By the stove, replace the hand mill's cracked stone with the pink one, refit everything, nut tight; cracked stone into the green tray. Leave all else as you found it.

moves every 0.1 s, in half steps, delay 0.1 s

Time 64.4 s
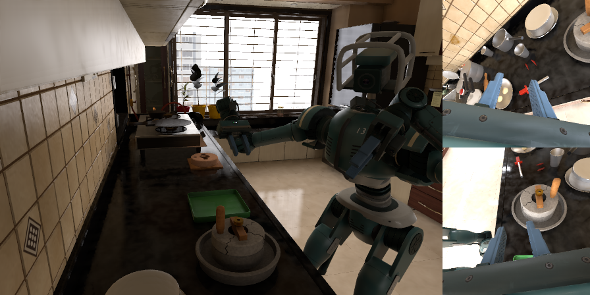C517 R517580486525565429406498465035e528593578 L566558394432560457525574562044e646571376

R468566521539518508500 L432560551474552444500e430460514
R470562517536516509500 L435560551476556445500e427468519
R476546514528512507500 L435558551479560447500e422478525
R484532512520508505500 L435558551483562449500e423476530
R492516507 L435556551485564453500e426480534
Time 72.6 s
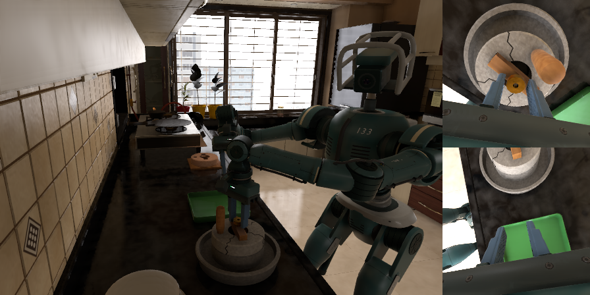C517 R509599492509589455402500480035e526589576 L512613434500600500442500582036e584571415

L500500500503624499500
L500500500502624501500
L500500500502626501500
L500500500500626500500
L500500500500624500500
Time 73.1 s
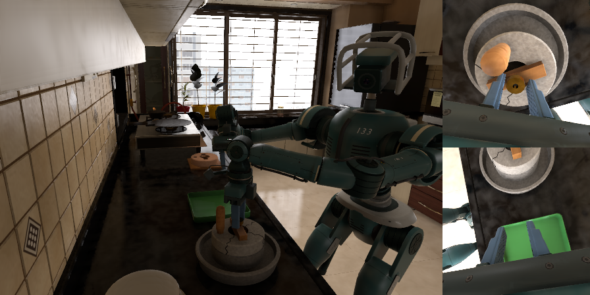C517 R509599492509589455402500480035e526589576 L512613434500600500548500588036e584569414

L500500500501624498500
L500500500501624498500
L500500500503626499500
L500500500502626501500
L501500498502626501500
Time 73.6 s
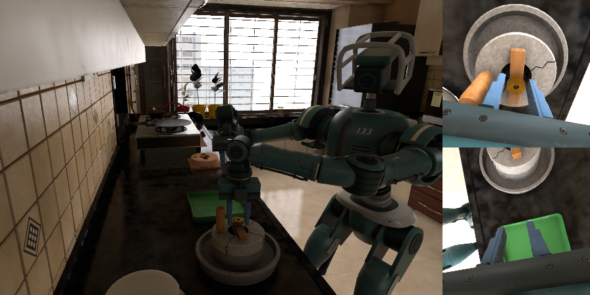C517 R509599492509589455402500480035e526589576 L512613434500600500600500494036e584568414

L500500500500624500500
L500500500500622500464e497504501
L500500500500584500500
L500500500501536498500
L499500502500508500500
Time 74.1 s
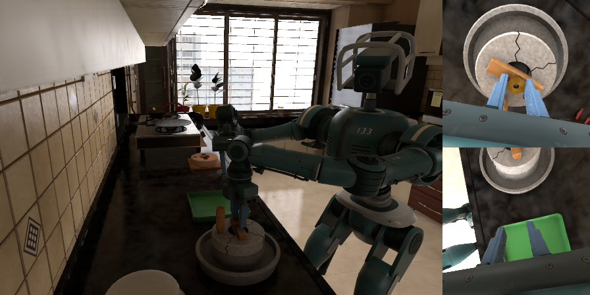C517 R509599492509589455402500480035e526589576 L512612434500600500545500411028e584568414

L499500502500498500500
L499500502500460500500
L499500502500412500500
L499500502499382502500
L499500502499374502500
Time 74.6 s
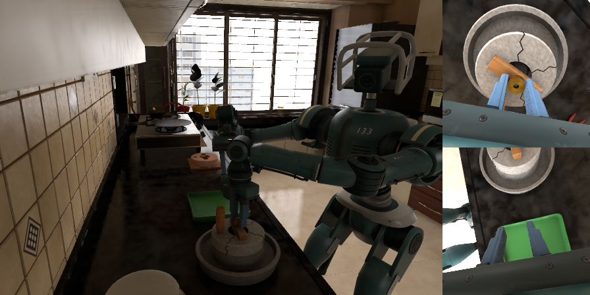C517 R509599492509589455402500480035e526589576 L512612434500600500568500427028e584568414

L500500500500374500500
L500500500500376500500
L500500500498376499500
L500500500498374499500
L500500500498374499500
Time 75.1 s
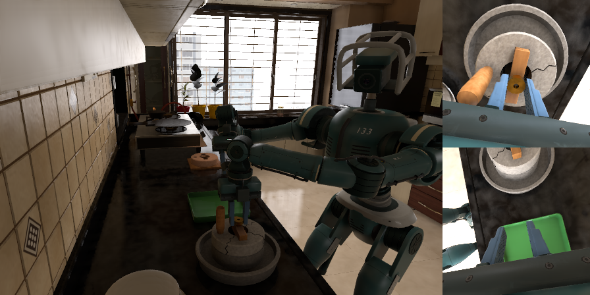C517 R509599492509589455402500480035e526589576 L512612434500600500591500541028e584569414

L500498500500376500500
L500498500500376500500
L500498500498374499500
L500496500498374499500e500510504
L500496500497374501500
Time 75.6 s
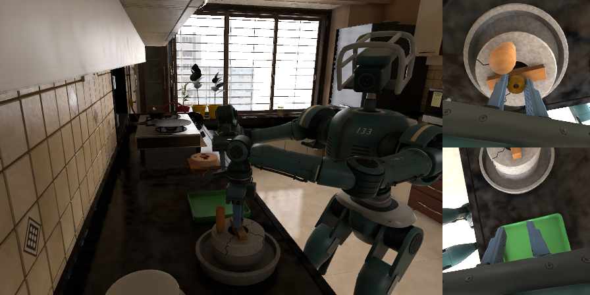C517 R509599492509589455402500480035e526589576 L512612434500600500503500600028e584570415

L501496503497376501500
L501496503497376501500
L501496503498374499500
L499494502498374499500
L499494502498376499500
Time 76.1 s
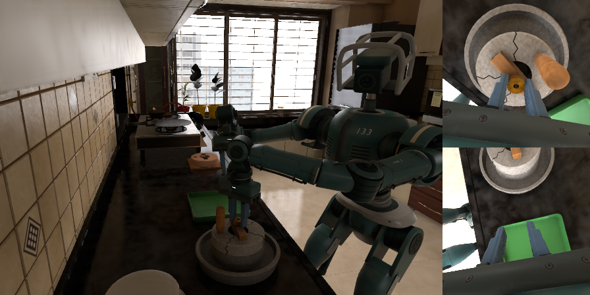C517 R509599491509589455402500480035e526589576 L512612434500600500411500546028e583571415

L499494502499376502500
L499494502499376502500
L499494502498378499500
L499494502500414500500
L499494502499462502500
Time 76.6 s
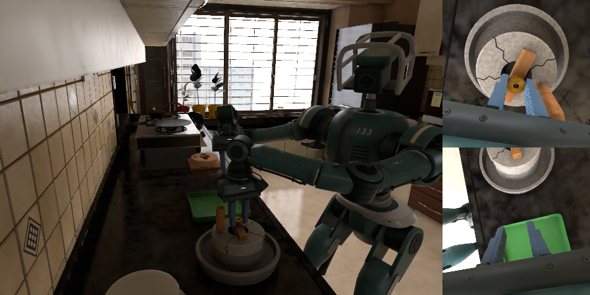C517 R509599492509589455402500480035e526589576 L512612434500600500413500450028e583572415

hold
hold
L500500500500500500500
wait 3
L500500500500500500510
L500500500500500500509
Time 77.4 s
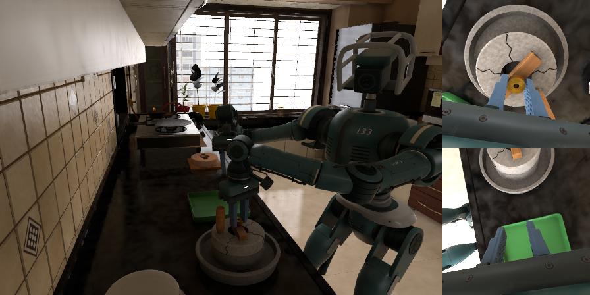C517 R509599492509589455402500480035e526589576 L512612434500600500423500436028e583573415

hold
hold
hold
L500500500500532500500
L499498502500580500500
L499498502502614501500
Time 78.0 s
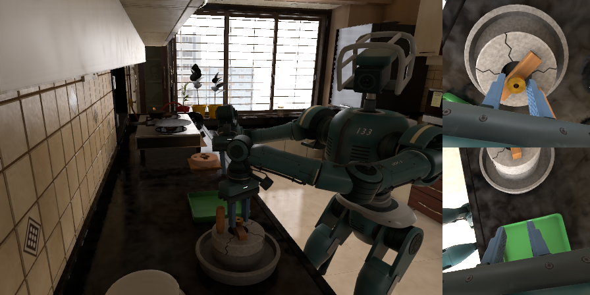C517 R509599492509589455402500480035e526589576 L512612434500600500414500449037e583572415

L499500502502622501500
L500502500500624500500
L500502500500626500500
L500502500501626498500
L500500500501626498500
